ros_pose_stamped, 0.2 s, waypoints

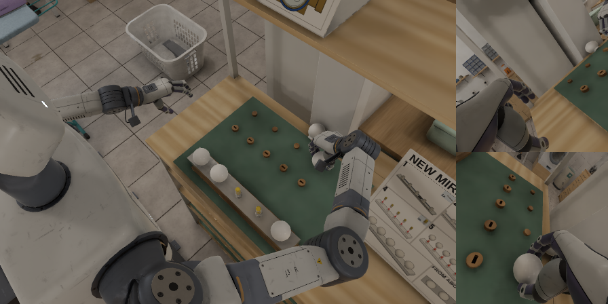R 633 -89 50, -1 0 -100, 26 97 0, 48, tips 15 13 125, 23 77 125, 7 76 125, -10 40 65, -21 39 58. L 437 353 136, 45 -10 -88, -86 20 -47, 71, tips 15 -4 124, 23 -90 125, 6 -90 125, -10 -40 66, -21 -39 60. Base. Camera 135 -373 1022, 27 45 -85, 74 -67 -12
right_pose: {position: {x: 0.6329, y: -0.0895, z: 0.0499}, orientation: {x: -0.130, y: -0.991, z: 0.000, w: 0.003}}
right_gripper: {position: 0.0482}
right_thumb: {thumb_x: 0.0151, thumb_y: 0.0133, thumb_z: 0.1246}
right_index: {index_x: 0.0235, index_y: 0.0770, index_z: 0.1253}
right_middle: {middle_x: 0.0066, middle_y: 0.0761, middle_z: 0.1251}
right_ring: {ring_x: -0.0096, ring_y: 0.0403, ring_z: 0.0647}
right_little: {little_x: -0.0215, little_y: 0.0388, little_z: 0.0582}
left_pose: {position: {x: 0.4373, y: 0.3528, z: 0.1360}, orientation: {x: -0.603, y: 0.761, z: -0.187, w: 0.150}}
left_gripper: {position: 0.0711}
left_thumb: {thumb_x: 0.0148, thumb_y: -0.0036, thumb_z: 0.1238}
left_index: {index_x: 0.0234, index_y: -0.0896, index_z: 0.1255}
left_middle: {middle_x: 0.0060, middle_y: -0.0899, middle_z: 0.1249}
left_ring: {ring_x: -0.0095, ring_y: -0.0399, ring_z: 0.0660}
left_little: {little_x: -0.0209, little_y: -0.0388, little_z: 0.0599}
base: {forward: 0.0000, left: 0.0000, turn_left: 0.000}

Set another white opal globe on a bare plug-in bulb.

right_pose: {position: {x: 0.6329, y: -0.0885, z: 0.0589}, orientation: {x: -0.130, y: -0.991, z: 0.000, w: 0.003}}
right_gripper: {position: 0.0325}
right_thumb: {thumb_x: 0.0161, thumb_y: 0.0303, thumb_z: 0.1226}
right_index: {index_x: 0.0225, index_y: 0.0670, index_z: 0.1243}
right_middle: {middle_x: 0.0056, middle_y: 0.0671, middle_z: 0.1231}
right_ring: {ring_x: -0.0096, ring_y: 0.0403, ring_z: 0.0617}
right_little: {little_x: -0.0205, little_y: 0.0398, little_z: 0.0552}
left_gripper: {position: 0.0715}
left_thumb: {thumb_x: 0.0147, thumb_y: -0.0029, thumb_z: 0.1241}
left_ring: {ring_x: -0.0095, ring_y: -0.0399, ring_z: 0.0658}
left_little: {little_x: -0.0207, little_y: -0.0388, little_z: 0.0599}
base: {forward: 0.0000, left: 0.0001, turn_left: 0.000}
